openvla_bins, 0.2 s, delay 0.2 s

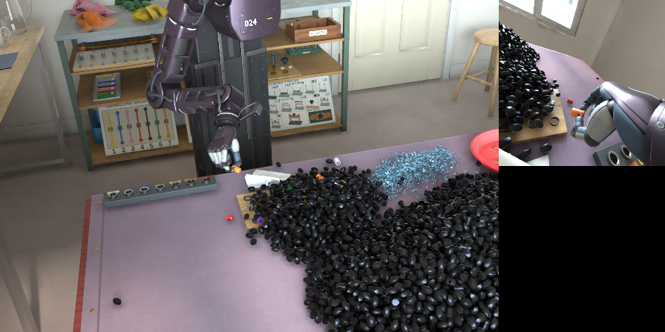R -38 14 1328, 27 95 13, -45 25 -86, 4, tips 15 27 90, 15 49 91, 5 37 58, -8 35 51, -18 33 46. Base. Camera 733, -7 -87 -49

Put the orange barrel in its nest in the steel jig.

120 127 129 124 102 138 0 128 128 128 128 128 128 128 128 128 128 128 128 128 128 128 128 128 128
